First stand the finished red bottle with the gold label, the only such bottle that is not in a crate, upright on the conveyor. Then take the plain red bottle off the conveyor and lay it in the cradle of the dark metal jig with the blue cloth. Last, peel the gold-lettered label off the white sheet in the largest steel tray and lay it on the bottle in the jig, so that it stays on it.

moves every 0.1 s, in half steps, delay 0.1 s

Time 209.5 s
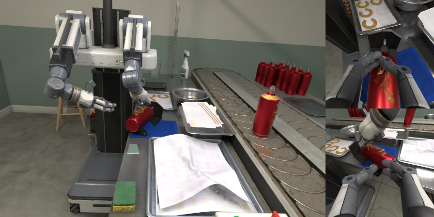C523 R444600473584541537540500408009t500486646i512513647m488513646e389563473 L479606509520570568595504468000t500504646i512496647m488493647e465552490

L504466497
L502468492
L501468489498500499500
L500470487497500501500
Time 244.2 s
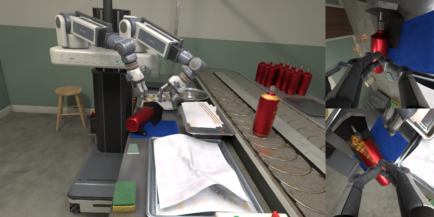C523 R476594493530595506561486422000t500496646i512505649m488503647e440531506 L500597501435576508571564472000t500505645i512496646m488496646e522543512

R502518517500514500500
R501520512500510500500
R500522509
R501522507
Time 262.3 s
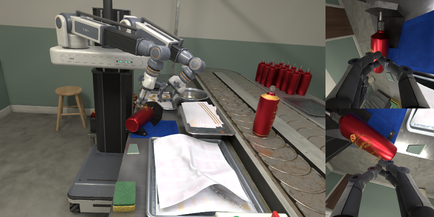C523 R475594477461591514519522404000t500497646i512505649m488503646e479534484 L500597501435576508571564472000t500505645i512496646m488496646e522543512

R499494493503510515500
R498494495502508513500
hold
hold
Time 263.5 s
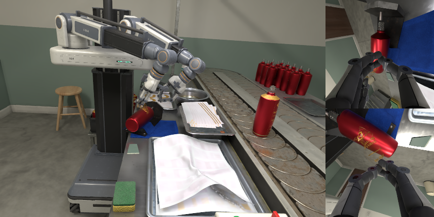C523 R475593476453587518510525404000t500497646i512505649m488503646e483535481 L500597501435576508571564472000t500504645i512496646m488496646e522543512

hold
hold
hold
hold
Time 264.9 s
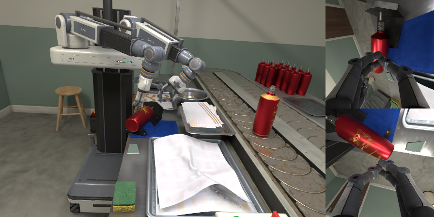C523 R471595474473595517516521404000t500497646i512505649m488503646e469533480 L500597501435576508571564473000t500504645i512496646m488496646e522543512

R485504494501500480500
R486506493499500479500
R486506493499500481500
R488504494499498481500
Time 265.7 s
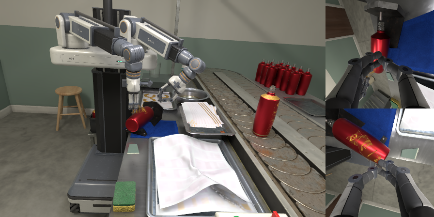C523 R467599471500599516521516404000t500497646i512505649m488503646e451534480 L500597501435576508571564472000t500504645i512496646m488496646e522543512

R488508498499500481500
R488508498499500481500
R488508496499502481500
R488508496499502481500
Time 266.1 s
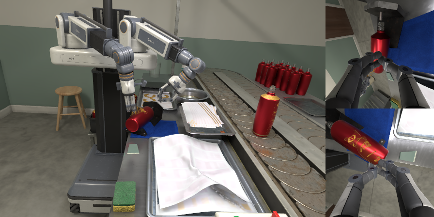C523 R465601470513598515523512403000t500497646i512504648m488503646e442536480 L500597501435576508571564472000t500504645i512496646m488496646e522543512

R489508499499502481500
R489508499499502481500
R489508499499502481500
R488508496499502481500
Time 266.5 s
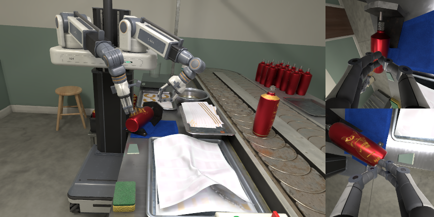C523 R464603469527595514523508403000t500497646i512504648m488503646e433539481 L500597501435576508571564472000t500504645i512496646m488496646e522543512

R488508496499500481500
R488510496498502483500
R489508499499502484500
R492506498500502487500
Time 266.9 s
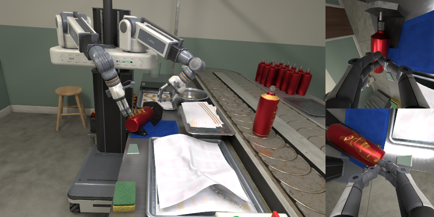C523 R462605469539591513522504403000t500497646i512504648m488503646e425542482 L500597501435576508571564472000t500504645i512496646m488496646e522543512

R496502500499500493500
hold
hold
hold
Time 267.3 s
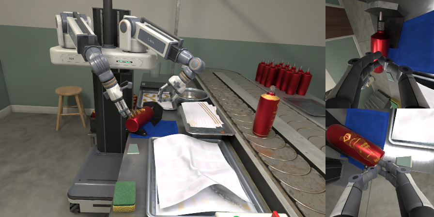C523 R462606468542590512522503403000t500497646i512504648m488503646e424543482 L500597501435576508571564472000t500504645i512496646m488496646e522543512

hold
hold
hold
hold
L485500494505504496500
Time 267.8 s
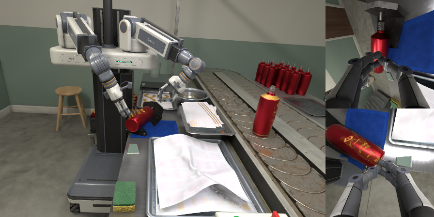C523 R462606468542590512522503403000t500497646i512504648m488503646e424543482 L500597501435576508571564472000t500504645i512496646m488496646e522543512

L470502489511510492500
L453506482516514486500
L443508479520518483500
L436508476523520482500
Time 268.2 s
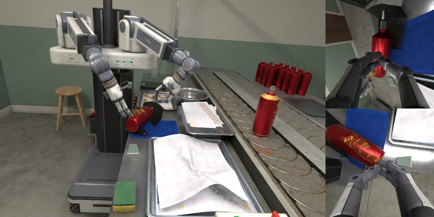C523 R462606468542590512522503403000t500497646i512504648m488503646e424543482 L492599498444579523574561472000t500504645i512496646m488496646e511543503

L434508475523520482500
L440508478520518483500
L447510481516516486500
L462518487512512490500
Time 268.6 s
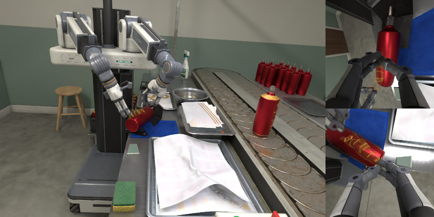C523 R462606468542590512522503403000t500497646i512504648m488503646e424543482 L480601494458581542578555470000t500504645i512496646m488496646e495544490

L477526492507506495500
L488526496504502497500
L496520500t500496499i500504499
L499516502t500492498i500506499m500504499
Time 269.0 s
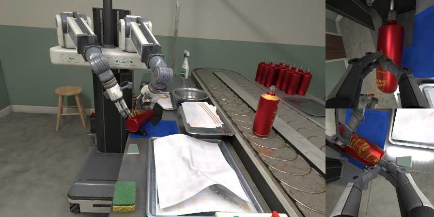C523 R462606468542590512522503403000t500497646i512504648m488503646e424543482 L477607493462580546578554470000t500504645i512496646m488496646e491549486

L500512500t500491497i500507498
hold
Lt500496498i500507497m500504498
L499502502
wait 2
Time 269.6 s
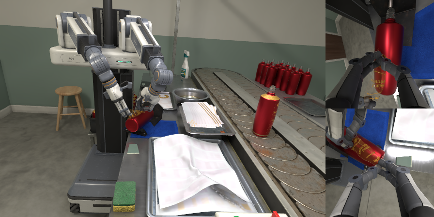C523 R462606469542590512522503403000t500497646i512504648m488503646e424543482 L477608493462580546578554470000t500501644i512496647m488495646e492550486

hold
Rt500502498i500497497m500501499
Rt500491499i500508498m500510500
Rt500483500i500515499m500516501
Rt500482501i500516500m500515501
Rt500489500i500510500
Rt500496500
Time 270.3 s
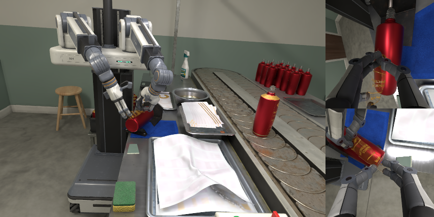C523 R462606468542590512522503403020t500480646i512518647m488517647e424543482 L477608493462580546578554470000t500501644i512496647m488495646e492550486

hold
R498496499
R491490495
R483480493
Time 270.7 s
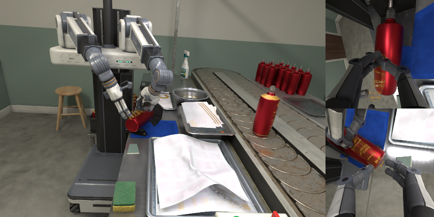C523 R461605468542590512522503403025t500478645i512520647m488520647e423543481 L477608493462580546578554470000t500501644i512496647m488495646e492550486

R480476492
R480476490502502501500
R485482490506504501500
R491488491512508504500
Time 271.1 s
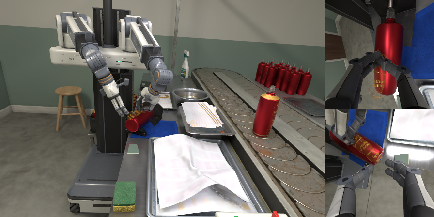C523 R457601466542590513521504402025t500478645i512520647m488520647e420539479 L477608493462580546578554470000t500501644i512496647m488495646e492550486

R497494494517512507500
R501498494522516509500
R502502492524518510500
R502502492526520511500
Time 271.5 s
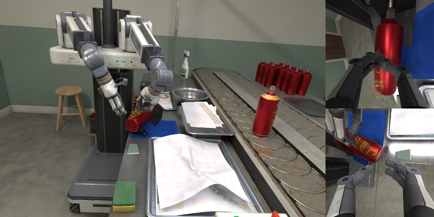C523 R457600465539590521511518402025t500478645i512520647m488520647e422539473 L477608493462580546578554470000t500501644i512496647m488495646e492550486

R502502492526520511500
R502502492526520511500
R502502492526518511500
R502502492526518511500
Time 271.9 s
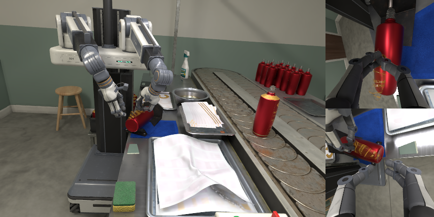C523 R457601463535588533495537407025t500478645i512520647m488520647e425541464 L477608493462580546578554470000t500501644i512496647m488495646e492550486

R502502492526520511500
R502502492526520511500
R502502492526518511500
R502502492526518511500
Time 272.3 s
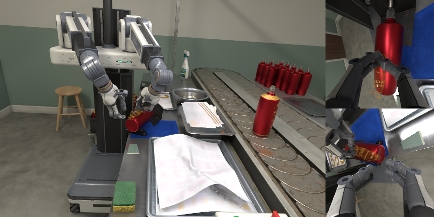C523 R458602462534583544479553418025t500478645i512520647m488520647e427545456 L477608493462580546578554470000t500501644i512496647m488495646e492550486

R502502492526520511500
R501502494526520511500
R499502493524520510500
R500502491524518510500
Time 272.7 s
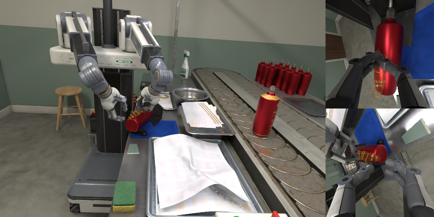C523 R458603460534576555463564433025t500478645i512520647m488520647e427549448 L477608493462580546578554470000t500501644i512496647m488495646e492550486

R502502492526518511500
R501502494527520509500
R501502494527520509500
R502502492526520511500
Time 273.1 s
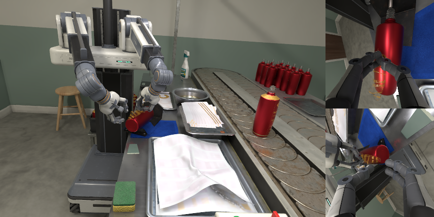C523 R459603459537568563450572452025t500478645i512520647m488520647e427555441 L477608493462580546578554470000t500501644i512496647m488495646e492550486

R501502494524518510500
R500502496522516509500
R500500496517512507500
R500500496511510506500
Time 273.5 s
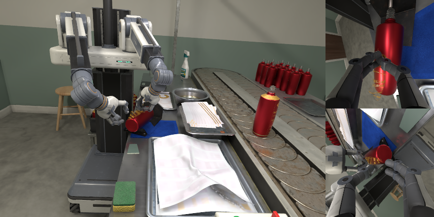C523 R459604457541559570439574472025t500478645i512520647m488520647e426559437 L477608493462580546578554470000t500501644i512496647m488495646e492550486

R498500499507506504500
hold
hold
hold
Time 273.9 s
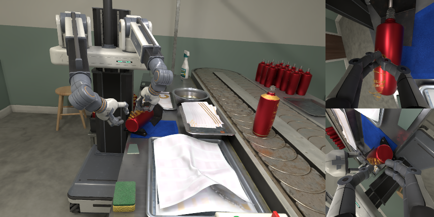C523 R459604457542557571437574478025t500478645i512520647m488520647e425560436 L477608493462580546578554470000t500501644i512496647m488495646e492550486

L497502496
L496502491
L495500488
L496500487
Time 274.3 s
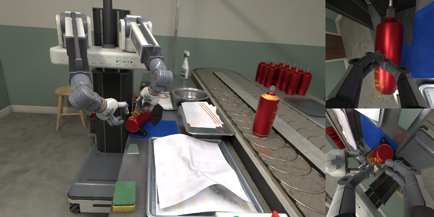C523 R459604457542557571437574478025t500478645i512520647m488520647e425560436 L476608491462580546578554470000t500500644i512496647m488495646e492550485

L496500487
L496500487
L494500486
L496500487
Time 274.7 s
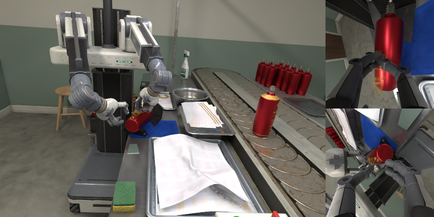C523 R459604457542557571437574478025t500478645i512520647m488520647e425560436 L476608489462580546578555470000t500500644i512496647m488495646e491550482

L497500492
hold
hold
R499496502494494495500 L502500505
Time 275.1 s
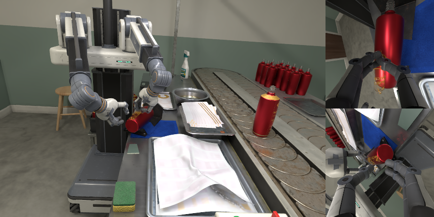C523 R459604457542557571437574478025t500478645i512520647m488520647e425560436 L475608488462580546578555470000t500500644i512496647m488495646e491550482

R500494504489488490500 L502500513
R501490507486482484500 L505502516
R501490507482478479500 L504502518
R500488509480476478500 L504500518t500496499
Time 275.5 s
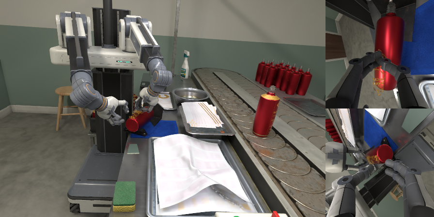C523 R459603458540560570449578463025t500478645i512520647m488520647e426558438 L476608490462580546578555470000t500500644i512496647m488494646e491550484

R500488509480474478500 L505500521
R500490509478474477500 L504500518
R500490509478474477500 L505498516
R502488510480476478500 L506484510
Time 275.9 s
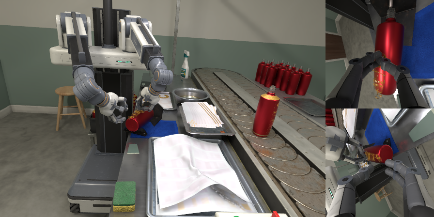C523 R459601459537564567471577443025t500478645i512520647m488520647e427554441 L477608493462580546578554470000t500500644i512496647m488494646e492550487

R502488510480476478500 L512468504
R499488511478474477500 L524462501495498502500t500497499i500506498m500504499
R497490510478474477500 L540466505492494503500t500497498
R500490509480476478500 L560470511487490504500t500496498i500507497m500505498
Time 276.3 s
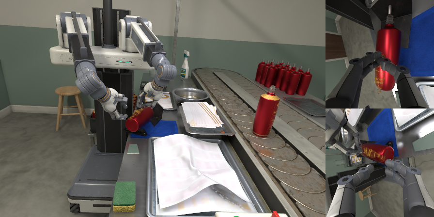C523 R459599461536568564495570428025t500478645i512520647m488520647e428550445 L482601494460581543578554470000t500500645i512496648m488495647e497544489

R500490509480476478500 L574476514479488505500t500495498
R500488509478474477500 L581478517477486506500t500495498m500505498
R500488509478474477500 L583478518478486507500
R500488509480476478500 L584478517479486505500
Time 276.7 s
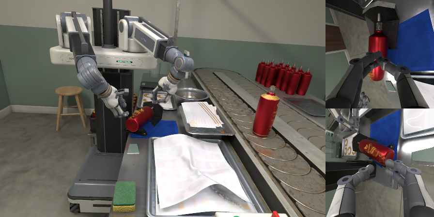C523 R460597462536572559520556420025t500478645i512520647m488520647e428547449 L499597496452584525579554470000t500500645i512497647m488495647e513539500

R499490511480476478500 L582478516478486504500t500505501i500499499m500500499
R499490511478474477500 L579478517478486504500m500499500
R499490511478474477500 L575480516479488505500
R500488509480476478500 L559484513485490503500t500502500m500501500
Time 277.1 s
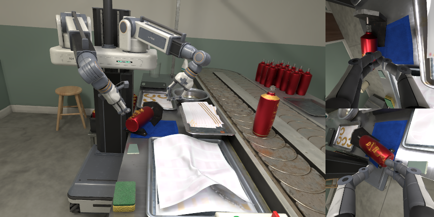C523 R460596464538575555543538418025t500478645i512520647m488520647e427544453 L516593499447585506580552469000t500503645i512496647m488494647e529536511

R498490508480476478500 L541488508489494503500i500501500
R498490508478474477500 L521494504
R497488510478474477500 L505496503498498499500t500501500i500501499m500502499
R498488508480476478500
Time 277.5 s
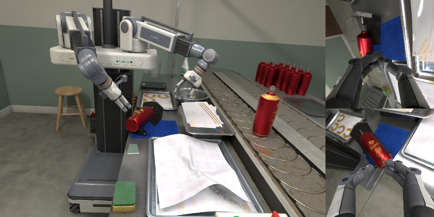C523 R460594466540577550563517424025t500478645i512520647m488520647e425541458 L522592500446584500580552469000t500503644i512496647m488495647e535535514

R498490508480476478500
R498490508478476477500
R499490511478474477500
R501490512479472480500 L497498501
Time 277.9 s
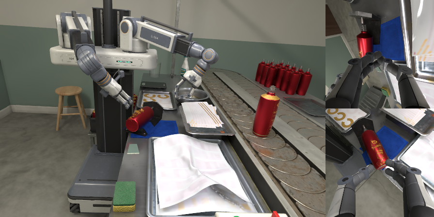C523 R460592467544577546577495436025t500478645i512520647m488520647e423539462 L521591500446584500580551470000t500503644i512496646m488496646e535535514

R502492513480472483500
R506492514480470487500
R510494519481468493500 Lt500501500
R514496521482466495500
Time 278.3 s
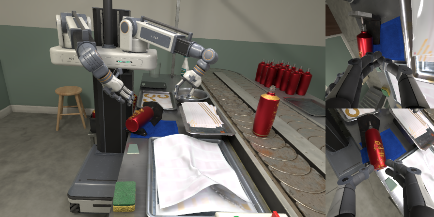C523 R461591470542579544587478456025t500478645i512520647m488520647e425537465 L521592500446584500580551470000t500503644i512496646m488496646e534535514

R516496522481464497500
R516496522482464500500
R515496524482466500500
R515496524482466500500 Lt500501500
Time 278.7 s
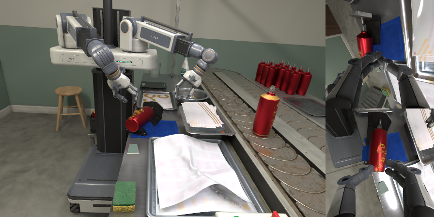C523 R465591474531585543595473484025t500478645i512520647m488520647e433534470 L521592500446584500580551470000t500503644i512497646m488496646e534535514

R515496524480464499500 Li500499500
R516498522480464499500
R518498523482466500500
R517496524482466500500
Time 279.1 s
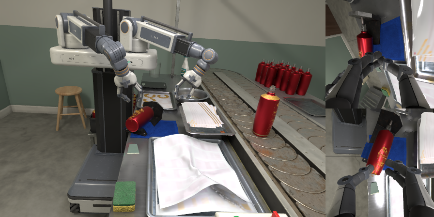C523 R468591479521590537595473512025t500478645i512520647m488520647e440531476 L521592500446584500580551470000t500504643i512496646m488496646e534535514

R515496524480466499500
R515496524480466499500
R515496524482464500500
R515498524482464500500
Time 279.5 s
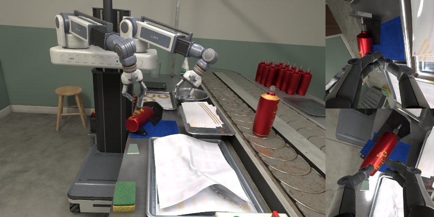C523 R471591484513595529588476540025t500478645i512520647m488520647e447529485 L521592500446584500580551470000t500504643i512496646m488496646e534535514

R515498524482466500500
R515502524484464501500
R515506524486462502500 Lt500501500
R515512524487462502500
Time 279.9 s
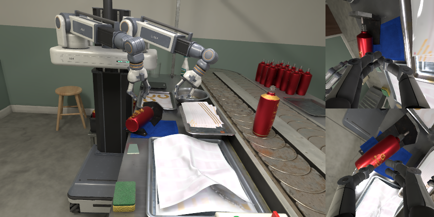C523 R475592488506598520574483565025t500478645i512520647m488520647e453528493 L521592500446584500580551470000t500504643i512496646m488496646e534535514

R513516523491462504500
R513520523493462505500
R513520523493462505500
R513518523493466505500
